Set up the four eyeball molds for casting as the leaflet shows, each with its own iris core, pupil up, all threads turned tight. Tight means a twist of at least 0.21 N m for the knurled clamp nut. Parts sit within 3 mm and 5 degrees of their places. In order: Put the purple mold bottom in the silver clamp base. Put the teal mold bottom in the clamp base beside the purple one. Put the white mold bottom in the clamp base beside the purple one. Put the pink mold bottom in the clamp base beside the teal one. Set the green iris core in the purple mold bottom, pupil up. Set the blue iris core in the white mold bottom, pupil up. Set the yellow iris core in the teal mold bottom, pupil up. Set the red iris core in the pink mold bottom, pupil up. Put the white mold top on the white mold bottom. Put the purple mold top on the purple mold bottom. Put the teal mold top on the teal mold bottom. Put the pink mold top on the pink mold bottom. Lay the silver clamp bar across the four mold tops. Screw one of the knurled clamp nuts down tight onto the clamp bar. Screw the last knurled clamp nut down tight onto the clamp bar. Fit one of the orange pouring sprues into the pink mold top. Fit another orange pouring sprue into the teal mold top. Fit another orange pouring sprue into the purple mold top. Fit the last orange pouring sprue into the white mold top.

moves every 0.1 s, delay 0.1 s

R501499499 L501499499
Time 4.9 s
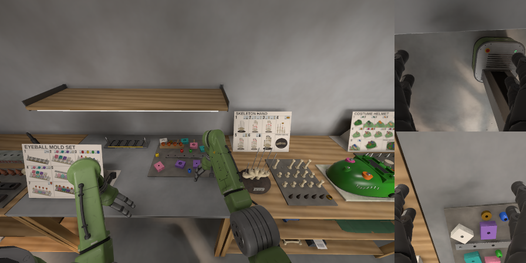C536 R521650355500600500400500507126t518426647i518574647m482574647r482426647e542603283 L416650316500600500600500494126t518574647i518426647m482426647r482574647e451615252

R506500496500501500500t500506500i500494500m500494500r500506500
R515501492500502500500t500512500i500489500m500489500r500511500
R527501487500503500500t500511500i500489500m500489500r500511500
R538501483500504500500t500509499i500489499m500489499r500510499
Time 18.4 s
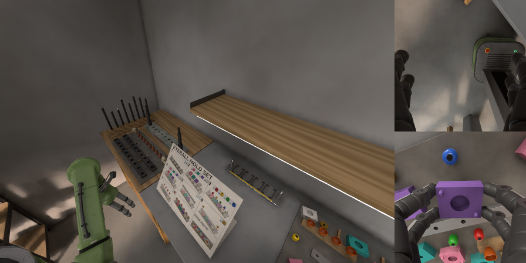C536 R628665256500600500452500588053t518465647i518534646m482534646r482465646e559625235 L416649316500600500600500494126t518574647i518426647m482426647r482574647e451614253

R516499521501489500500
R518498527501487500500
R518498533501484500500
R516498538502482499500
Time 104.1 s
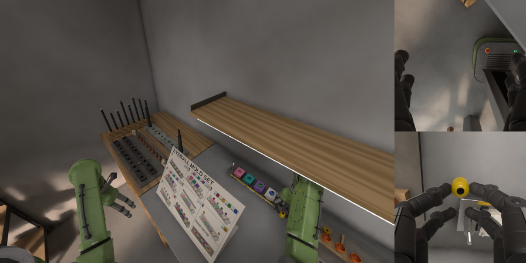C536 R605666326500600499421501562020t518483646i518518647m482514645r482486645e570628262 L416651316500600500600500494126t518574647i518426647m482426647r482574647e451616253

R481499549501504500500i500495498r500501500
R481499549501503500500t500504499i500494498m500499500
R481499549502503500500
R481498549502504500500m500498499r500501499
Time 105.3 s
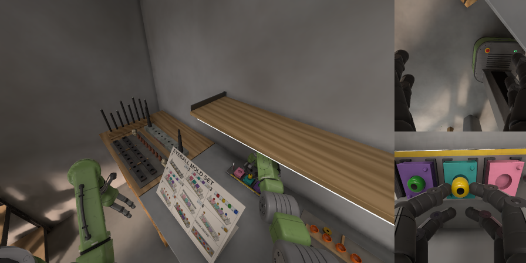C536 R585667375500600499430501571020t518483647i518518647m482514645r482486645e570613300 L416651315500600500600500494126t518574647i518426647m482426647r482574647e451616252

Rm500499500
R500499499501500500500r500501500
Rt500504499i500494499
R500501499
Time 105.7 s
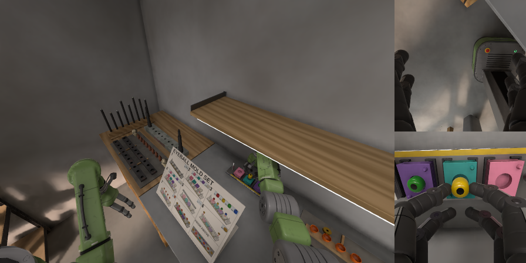C536 R585667375500600500430500571019t518483647i518518646m482514645r482486645e570614300 L416651315500600500600500494126t518574647i518426647m482426647r482574647e451616252

R500504499
R500507499t500503499i500495498m500501500r500499500
R500508499t500502499i500496498
R501507499i500497499m500502501r500497501
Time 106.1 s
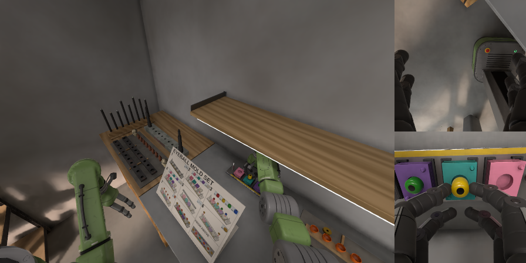C536 R585669375500600500430500571019t518483647i518518647m482514645r482487645e570614300 L416651315500600500600500494126t518574647i518426647m482426647r482574647e451616252

R500506499i500498499m500502501
R500504499t500504499i500496499m500499500r500501500
Ri500494498m500498499
Rt500505499i500493498m500497499r500503499
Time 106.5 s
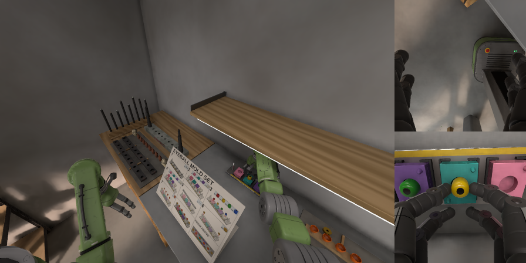C536 R585672375500600500430500571020t518483647i518519647m482515646r482485646e570615300 L416651315500600500600500494126t518574647i518426647m482426647r482574647e451616252

hold
Rt500503499i500495499m500499500r500501500
Ri500496499m500502501r500499501
Rt500502499i500497499r500498501
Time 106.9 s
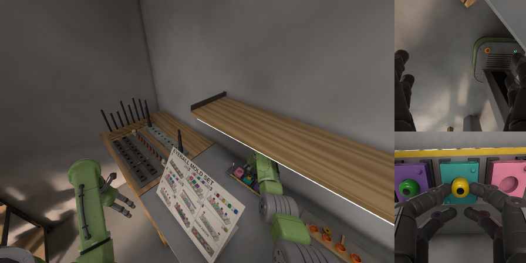C536 R586672375500600500430500571019t518483647i518518647m482513645r482487645e570615300 L416651315500600500600500494126t518574647i518426647m482426647r482574647e451616252

R500499498m500503501r500497501
hold
Rt500502499i500498499m500502500
hold
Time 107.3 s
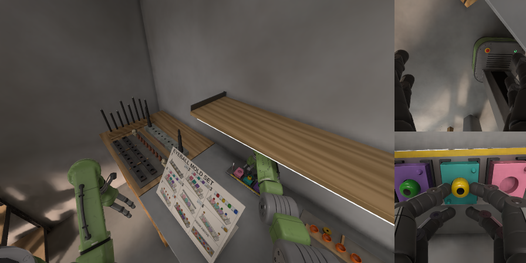C536 R586672375500600500430500571020t518483647i518519647m482515646r482485646e570615299 L416651315500600500600500494126t518574647i518426647m482426647r482574647e451616252

hold
Ri500497500m500499500r500501500
Rt500501500i500499500m500499500r500501500
Rt500499500i500501500m500501500r500499500
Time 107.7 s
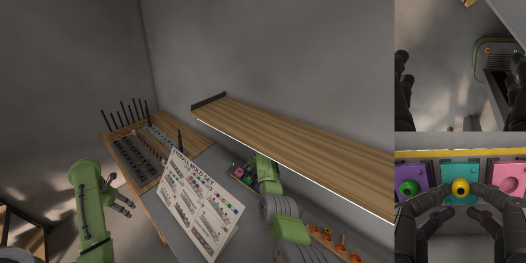C536 R586672375500600500430500571020t518483646i518519647m482516646r482484646e570615299 L416651315500600500600500494126t518574647i518426647m482426647r482574647e451616252

Rt500498500m500502500r500498500
Rt500498500i500502500m500503500r500497500
Rt500497500i500503500m500503500r500496500
Rt500496500m500505500r500495500
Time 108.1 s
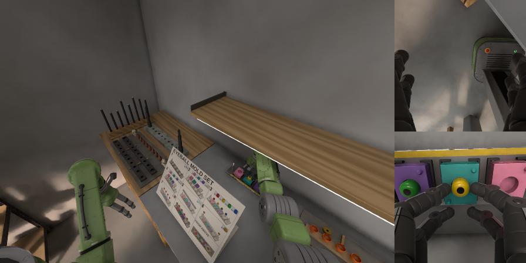C536 R586672375500600500430500571023t518481647i518520647m482517646r482483646e570615299 L416651315500600500600500494126t518574647i518426647m482426647r482574647e451616252

Rt500497500
hold
hold
Rr500499500
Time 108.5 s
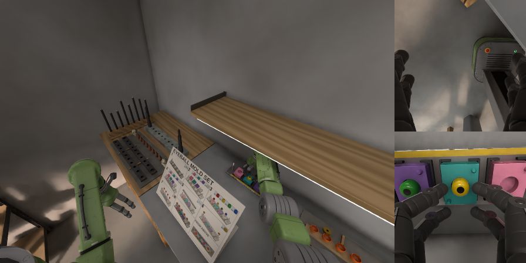C536 R586672375500600500430500571029t518477647i518523647m482522646r482478646e570615299 L416651315500600500600500494126t518574647i518426647m482426647r482574647e451616252

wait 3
R500498499
hold
R500497498
R500493498
R500487499
